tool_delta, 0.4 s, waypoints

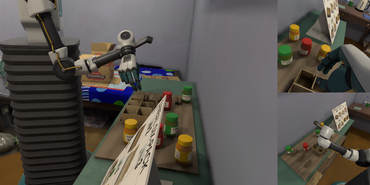R 9 284 813, 33 93 -17, -20 -10 -97, 13, tips 15 33 124, 24 60 125, 7 61 126, -10 40 66, -22 39 60. Base. Camera 450, 1 36 93, 100 -4 0

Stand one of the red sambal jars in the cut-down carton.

R515516483502500499513t500489500i500512500m500511500r500500500l500500500
